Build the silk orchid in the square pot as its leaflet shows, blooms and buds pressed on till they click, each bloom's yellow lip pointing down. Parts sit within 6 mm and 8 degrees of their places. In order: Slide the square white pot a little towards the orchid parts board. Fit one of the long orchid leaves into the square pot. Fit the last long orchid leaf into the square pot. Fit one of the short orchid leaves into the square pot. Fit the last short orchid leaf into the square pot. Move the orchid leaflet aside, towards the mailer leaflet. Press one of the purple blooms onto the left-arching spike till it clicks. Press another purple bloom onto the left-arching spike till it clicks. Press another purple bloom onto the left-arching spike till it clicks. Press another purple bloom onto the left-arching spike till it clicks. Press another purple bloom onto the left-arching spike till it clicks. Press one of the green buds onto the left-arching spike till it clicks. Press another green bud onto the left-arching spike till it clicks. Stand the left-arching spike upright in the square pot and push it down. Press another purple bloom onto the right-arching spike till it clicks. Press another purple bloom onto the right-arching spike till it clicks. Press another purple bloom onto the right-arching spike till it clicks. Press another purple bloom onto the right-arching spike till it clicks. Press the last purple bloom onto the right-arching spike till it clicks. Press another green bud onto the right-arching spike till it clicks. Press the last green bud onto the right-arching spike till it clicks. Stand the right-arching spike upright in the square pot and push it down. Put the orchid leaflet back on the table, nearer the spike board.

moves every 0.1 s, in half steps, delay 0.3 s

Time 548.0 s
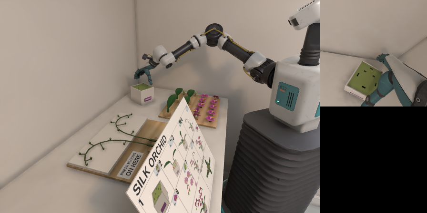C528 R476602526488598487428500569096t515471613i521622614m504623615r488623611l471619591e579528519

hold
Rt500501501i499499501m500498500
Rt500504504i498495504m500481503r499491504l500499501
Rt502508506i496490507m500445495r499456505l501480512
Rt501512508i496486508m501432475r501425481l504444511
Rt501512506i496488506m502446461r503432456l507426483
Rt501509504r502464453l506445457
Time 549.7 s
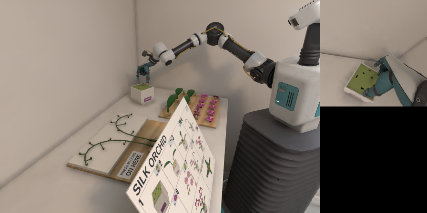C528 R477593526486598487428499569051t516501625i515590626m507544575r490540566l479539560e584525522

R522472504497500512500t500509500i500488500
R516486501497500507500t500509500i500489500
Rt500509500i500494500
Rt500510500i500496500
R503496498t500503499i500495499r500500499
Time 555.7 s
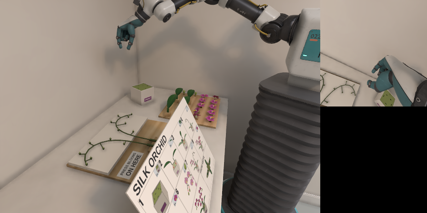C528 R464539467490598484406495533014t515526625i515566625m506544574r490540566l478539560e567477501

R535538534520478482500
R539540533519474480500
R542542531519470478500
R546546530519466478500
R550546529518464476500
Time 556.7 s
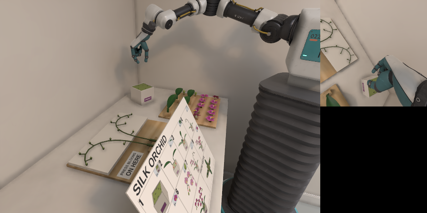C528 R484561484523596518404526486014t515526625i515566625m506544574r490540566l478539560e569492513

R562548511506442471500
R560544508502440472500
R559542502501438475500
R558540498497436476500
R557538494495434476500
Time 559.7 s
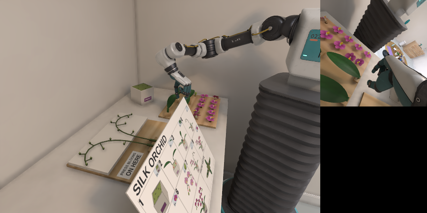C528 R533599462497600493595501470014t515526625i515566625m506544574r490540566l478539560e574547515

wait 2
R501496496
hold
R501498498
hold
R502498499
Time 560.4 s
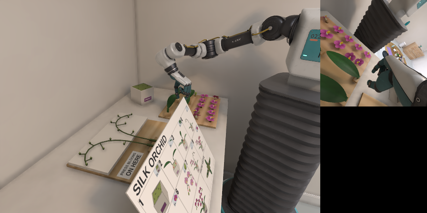C528 R533599462497600493595501470014t515526625i515566625m506544574r490540566l478539560e574547514

hold
R502506501
R508524506501504498500
R511542509503508497500
R509554508
R506554507501504498500
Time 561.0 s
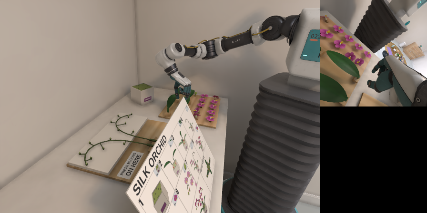C528 R533601463497600493595500469014t515526625i515566625m506544574r490540566l478539560e575548514

R505544503
R502526499
R501512498
hold
hold
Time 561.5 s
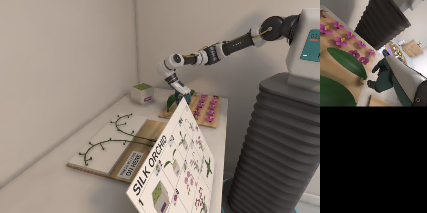C528 R535613464499600494594499466014t515526625i515566625m506544574r490540566l478539560e578556512

hold
R504506499
R504518499
R504526499
R502526499
R502522499
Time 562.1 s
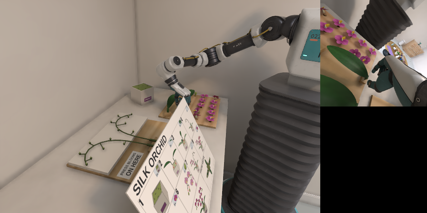C528 R535616464499600494594499466014t515526625i515566625m506544574r490540566l478539560e578558511

R502516499
hold
hold
hold
Rt499507500i500495500
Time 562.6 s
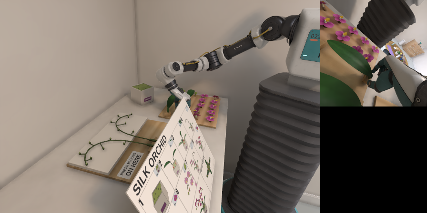C528 R535621464499600494594499466014t515526625i515566625m506544574r490540566l478539560e580562508

hold
Rt500507500i501494500
Rt500506500i500494500
Rt500506500i500495500
Rt500506500i500494500
Rt501506498i501494498m500500499r500500499l501500499
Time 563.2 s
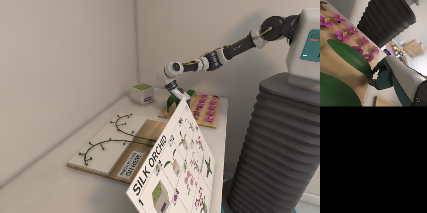C528 R535621464499600494594499466003t515534625i516560626m506544574r490540566l478539560e580562508

Rt501511496i502489496m501500497r500500497l501500497
Rt502516494i503485494
Rm500500497r500500497l501500497
Rt501516494i502484494m500500497r500500497l501500497
Ri502484494m500500497r500500497
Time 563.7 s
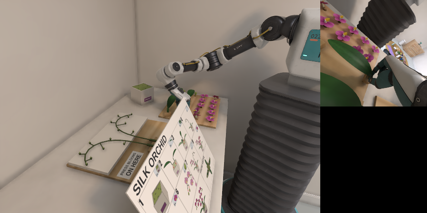C528 R535621464499600494594499466000t515536625i516558626m506544572r490540564l479539558e580562508

Rm500500497r500500497l500500498
Rm500500497r500500497l500500498
R502492499
R502484499502498499500t502516495m500500497r500501498l500501498
R502472499
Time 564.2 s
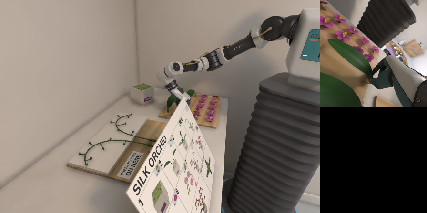C528 R535621464499600494594499466000t515536624i516558626m506544568r490540560l479539554e580562508

R502464499m500500497
R501454502501502502500m500501498r499501499l500501499
R499444502502506501500
R492440507507512502500
R482442511515524502500m500500499r500501499l500501499
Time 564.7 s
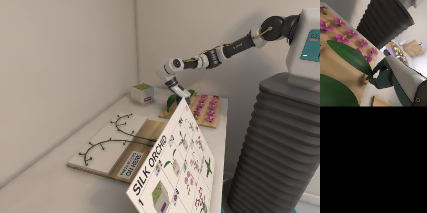C528 R535615465499600495594499467000t515536625i516558626m507544564r490541557l479540552e578558511

R476452517520532503500
R474462518522536504500
R474470518522536504500
R475476515520536505500
R476478517520536505500
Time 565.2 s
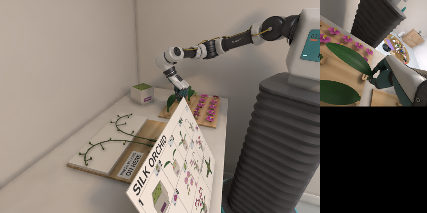C528 R530602468497600508586507449000t515536625i516558626m507545563r490542556l478542551e575546516

R476480517521536507500
R476482517519536507500
R476484517519538507500
R476484517518538505500
R476484517518538505500
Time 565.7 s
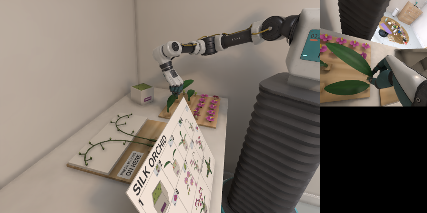C528 R524598474498597526565521427000t515536625i516558626m507545563r490542556l478542551e574542517

R478486517516538506500
R478488517516538506500
R478488517514538506500
R480488516514538506500
R480488518515538508500
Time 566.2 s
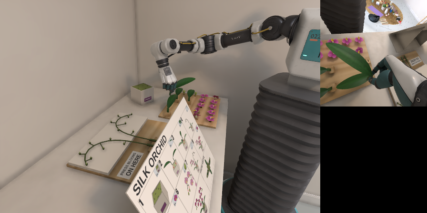C528 R518595479505592539538535414000t515536625i516558626m507545563r490542556l478542551e573541516

R480490516515538508500
R480490516512538507500
R480490516512540507500
R478490517512540507500
R478492517513540509500
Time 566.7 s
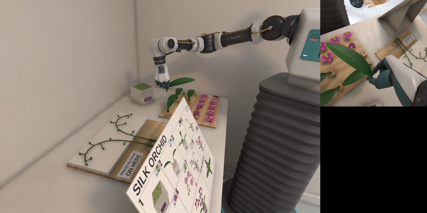C528 R512593484515587547507546412000t515536625i516558626m507545563r490542556l478542551e572540516

R480492516511540509500
R480492516511540509500
R480490516509538510500
R480492516509538510500
R478492517509540510500
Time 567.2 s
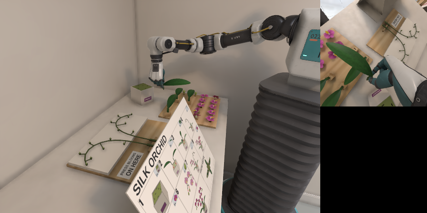C528 R507591488526584548474554420000t515536625i516558626m507545563r490542556l478542551e572541515

R480494516507540510500
R478494517507540510500
R478492519508540512500
R480492516506540513500
R480492518506538513500
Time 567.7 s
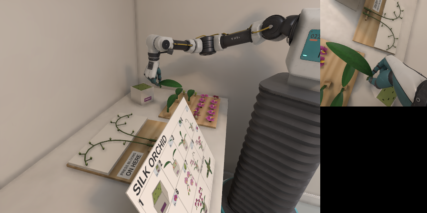C528 R501590492535583543445556438000t515536625i516558626m507545563r490542556l478542551e571542514

R478494519505538511500
R478494517506540513500
R478494517504540513500
R478496519504538515500
R476496519504538515500
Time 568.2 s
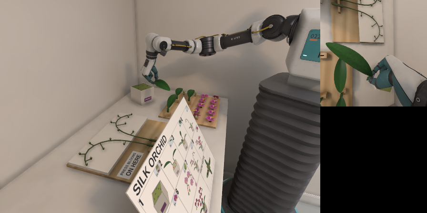C528 R495590497540585534422551463000t515536625i516558626m507545563r490542556l478542551e571544513

R478496519503540516500
R478494519503540516500
R477494521503538516500
R477496521501538516500
R479498521501538518500
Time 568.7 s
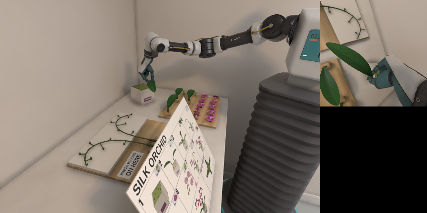C528 R489589501539589523409541494000t515536625i516558626m507545563r490542556l478542551e570545511

R484496517502530514500
R492496509500516508500
hold
hold
hold
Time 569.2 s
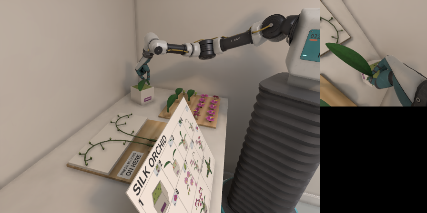C528 R483590505533593514407530519000t515536625i516558626m507545563r490542556l478542551e570547509

hold
hold
R506496498
hold
hold
hold
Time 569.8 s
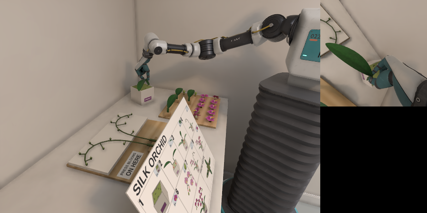C528 R483590505533593514406530519000t515536625i516558626m507545563r490542556l478542551e570546510

R495496510500514506500
R485496519500528515500
R478498523499536519500
R478500523500538521500
R478502523500538521500
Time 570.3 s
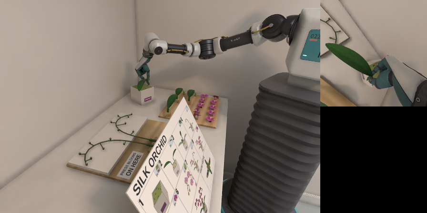C528 R483590506531594512407528524000t515536625i516558626m507545563r490542556l478542551e570547510

R479504523500536523500
R479504523498534523500t503516494r500501500
R480506525498534523500
R482508524498532521500
R487512518499526517500
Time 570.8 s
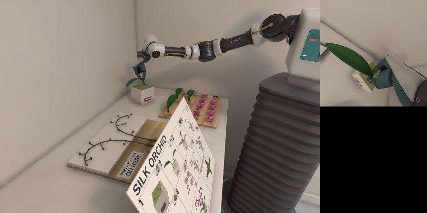C528 R476591512517599504415512552000t515536625i516558626m507545563r490542556l478542551e570549507

R489514513498518515500
R494516508499512511500
R499508504500508506500
hold
R504496499
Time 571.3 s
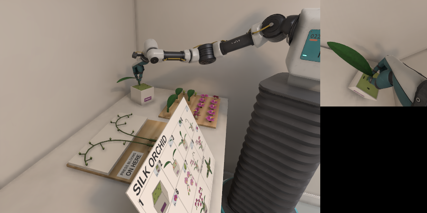C528 R470594517502600500428501569000t515536625i516558626m507545563r490543556l478542551e570553505

hold
hold
R506500500498500509500
R508504500498500513500
R510508499496498514500
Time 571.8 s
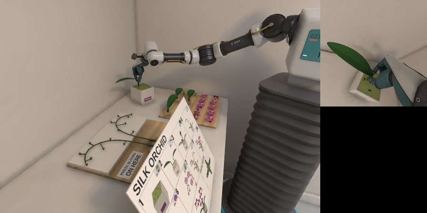C528 R470596517500600500430500571000t515536625i516558626m507545563r490543556l478542551e570553504

R508508498497498511500
R506508498498500507500
R503506497
R501506498
R502508499
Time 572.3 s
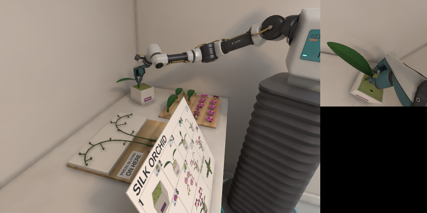C528 R471598517491600498429495571000t515536625i516558626m507545563r490543556l478542551e575551512

hold
hold
hold
R504506499
R504516499
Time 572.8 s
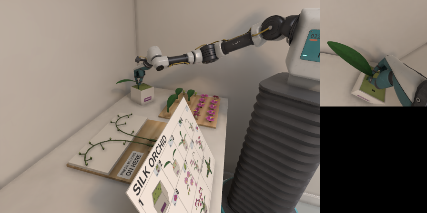C528 R471600517491600497430496571000t515536625i516558626m507545563r490543556l478542551e575553511

R503524497t502515495
R503522497
R503518497
R504512499
R504506499
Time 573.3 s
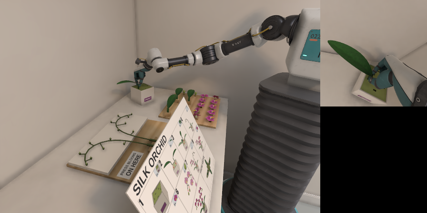C528 R471604517491600497430496571000t515536625i516558626m507545563r490543556l478542551e575555509

hold
hold
R504500499t501511497i502488496
R504498499t500504499i500496499
Rt500499500i500501500
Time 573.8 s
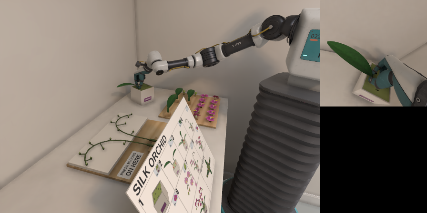C528 R471606517490600497430495571000t515536625i516558626m507545563r490543556l478542551e575557508

Rt500497500i499503500
Rt500495500i499505500
Rt500493499i499507499m500499505r500499502l500498504
Rt500495499i500504499m500499504r500498506l500499503
Rt500497500m500499508r500500505l501498506
R504490499t500497500i500502500m500500504r500499503l501500503
R504482499t500498500m500501504r500500502l500500503
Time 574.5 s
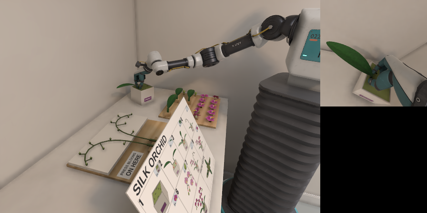C528 R471607517491600497430496571010t515529624i515565625m507544566r490541559l478540553e575557508

R505468496t500499500m500500502r500500502l500500502
R508456493500498500500m500500502r500500502
R520450475503492497500m499500502r500500502
R539454447507484494500m499500502r500500502l500500501
R558468421508478491500i500499500r500500502
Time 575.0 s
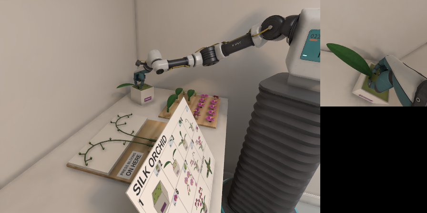C528 R471603517491600497430495571014t515527624i515567625m507544572r490541563l478540558e575553511

R569484409509476489500r500499501
R569500409509476487500m500500501r500499501l501499501
R560512420507478490500
R545520441504482493500
R530526460502488493500
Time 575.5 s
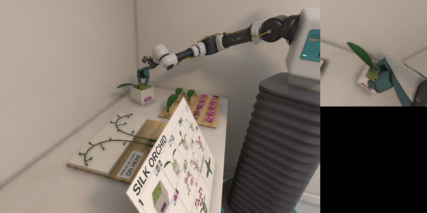C528 R482596502496600503420495559013t515527624i515567625m506543573r490540566l478540559e578539522

R517520479501494496500
R507510488
hold
hold
hold
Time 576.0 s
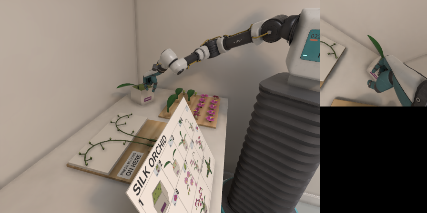C528 R491601491501600506413498550013t515527624i515567625m506543574r490540566l479539560e581549520

hold
hold
R500498500
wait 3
R502494499
R502486499e501496498
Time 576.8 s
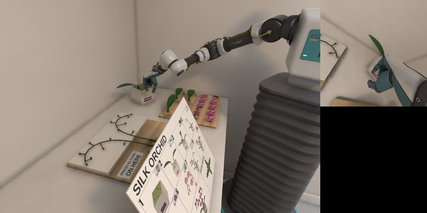C528 R490602491501600506413498550013t515527624i515567625m506543574r490540566l479539560e581550519

R502470499e503484495
R502450499e503470495
R502440499e503456497
R504440499e501454498
R504446499e503458497
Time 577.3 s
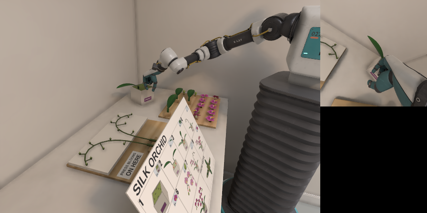C528 R490597491501600506413498550013t515527624i515567625m506543574r490540566l479539560e581546519

R502456499e504470493
R502472499e502484491
hold
hold
hold
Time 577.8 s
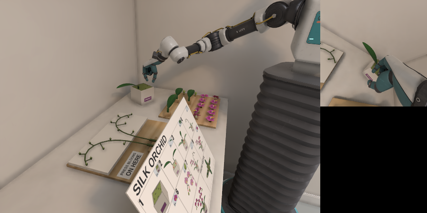C528 R490585491501600506413498550013t515527624i515567625m506543574r490540566l479539560e581536518

hold
hold
R518494484502496499500
R539498470502492499500
R561510453503488497500
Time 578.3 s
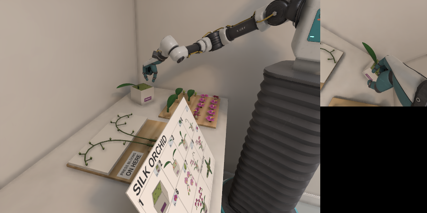C528 R490585491501600506413498550013t515527624i515567625m506543574r490540566l479539560e582536518

R573524443503486497500
R575540441503486495500
R569550445503486495500
R561566451503488495500
R550574458503490497500
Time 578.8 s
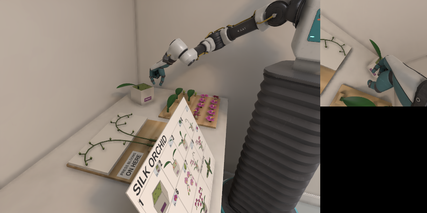C528 R504590480502600509409498541013t515527624i515567625m506543574r490540566l479539560e587539520

R537576470
R524568481502496499500
R512554490
R505542494500498500500
R501520496
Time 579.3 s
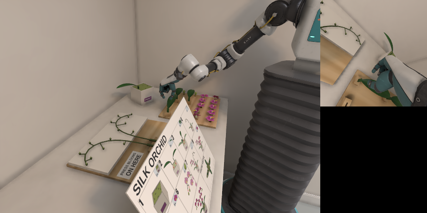C528 R516609472504599511406500534013t515527624i515567625m506543574r490540566l479539560e601562508

R501506498
hold
hold
R501508498
R502518499502500499500
R502528499
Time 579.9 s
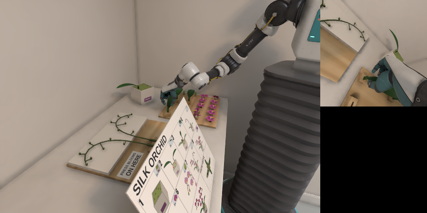C528 R516613471504599511406500534013t515527624i515567625m506543574r490540566l479539560e604565504

R501528498
R501524498500502500500
R501516498
R501506498
hold
